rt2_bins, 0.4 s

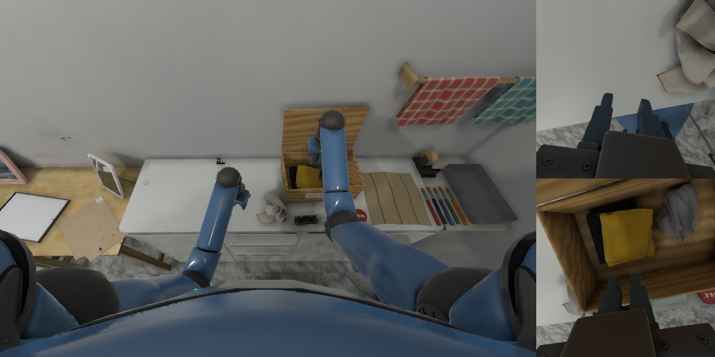R 603 -190 214, 8 3 -100, 1 -100 -3, 14. L 455 117 116, 8 -3 -100, -38 -93 0, 32. Base. Head 0 58. Camera 99 0 882, 53 0 -85, 0 -100 0

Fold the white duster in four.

0 120 131 129 126 128 124 218 126 98 103 125 139 84 167 128 128 128 128 128
